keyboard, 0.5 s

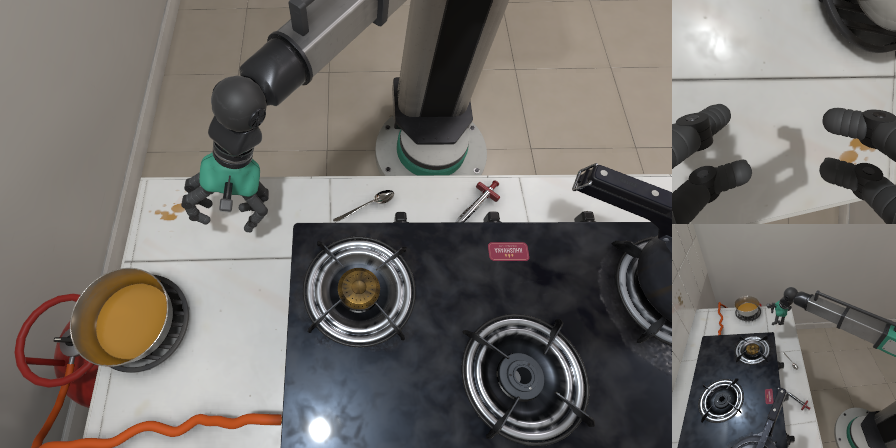R -225 679 306, -31 91 -27, -95 -32 -1, 58, tips 18 -43 145, 18 31 133, -18 31 132, -18 -30 132. Camera 785, -3 92 39, 100 4 0

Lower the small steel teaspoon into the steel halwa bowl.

> d61 f4 w35 k3 e19 l6 x28 thumb 0 15 -10 index 0 -9 0 middle 0 -8 1 ring 0 8 1
